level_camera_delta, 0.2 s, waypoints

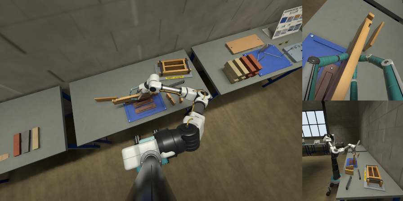R -178 1003 424, -69 71 -17, -24 0 97, 17, tips 0 -18 201, 9 10 202, -10 10 202. Base. Camera 1155, 0 93 36, 100 0 0

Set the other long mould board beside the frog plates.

R500500502500500500485t500516495i501490499m501490498 B487505500
